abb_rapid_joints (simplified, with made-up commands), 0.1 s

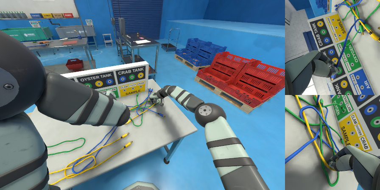R joints 100 2 47 43 19 -33 -83, 675 -15 813, 12 -6 -99, 44 90 0, 0, tips 9 39 103, 14 43 105, 6 37 56, -9 35 50. L joints 160 -6 28 133 60 14 -11, 475 260 1005, 22 81 -55, -97 21 -8, 0, tips 13 -32 105, 13 -47 106, 6 -38 53, -9 -35 47. Torso joints 628. Base. Head 7 41. Camera 138 10 1369, 74 9 -66, 12 -99 0
T_ROB_R: MoveAbsJ [99.6,2.2,46.9,43.5,18.6,-32.7,-82.8], v10, fine, tool0;
T_ROB_R: g_MoveTo 0.0;
T_ROB_R: Set_thumb [9.0,38.9,103.1];
T_ROB_R: Set_index [14.1,43.0,105.0];
T_ROB_R: Set_middle [5.7,37.0,56.2];
T_ROB_R: Set_ring [-8.5,34.8,50.0];
T_ROB_L: MoveAbsJ [160.3,-5.8,27.6,133.4,60.1,14.0,-11.4], v10, fine, tool0;
T_ROB_L: g_MoveTo 0.0;
T_ROB_L: Set_thumb [13.1,-31.9,105.0];
T_ROB_L: Set_index [13.4,-46.6,106.1];
T_ROB_L: Set_middle [5.6,-38.0,52.7];
T_ROB_L: Set_ring [-8.7,-35.4,47.4];
Set_torso [627.8];
Set_base [0.0,0.0,0.0];
Set_head [6.6,41.4];

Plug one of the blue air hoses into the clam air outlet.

T_ROB_R: MoveAbsJ [99.9,4.2,46.2,44.2,17.8,-33.5,-83.7], v150, fine, tool0;
T_ROB_R: Set_thumb [15.2,59.4,92.9];
T_ROB_R: Set_index [18.9,22.0,93.5];
T_ROB_R: Set_middle [5.7,37.0,54.4];
T_ROB_R: Set_ring [-8.5,35.8,48.0];
T_ROB_L: MoveAbsJ [159.8,-7.6,28.9,134.9,62.8,3.8,0.7], v300, fine, tool0;
T_ROB_L: g_MoveTo 0.1;
T_ROB_L: Set_thumb [15.9,-57.0,93.9];
T_ROB_L: Set_index [18.4,-21.8,94.0];
T_ROB_L: Set_middle [5.6,-37.4,52.9];
T_ROB_L: Set_ring [-8.6,-35.5,47.3];
Set_base [0.0,-0.1,0.0];
